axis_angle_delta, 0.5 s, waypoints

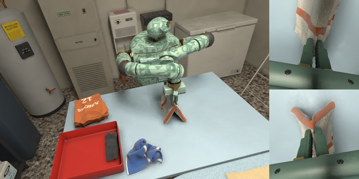R 628 -51 937, 0 1 -100, -9 -100 -1, 9. L 486 -36 933, 0 2 -100, -10 -100 -2, 7. Base. Camera 1290 -337 1584, -80 9 -60, 21 97 -12

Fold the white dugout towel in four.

right position: -0.1 -0.6 3.7; rotation: 0.34 -0.17 -0.93 7.5; gripper: 0.5
left position: 0.3 0.4 3.7; rotation: 0.40 -0.13 -0.90 8.0; gripper: 0.7
base: 0.0 0.0 0.0
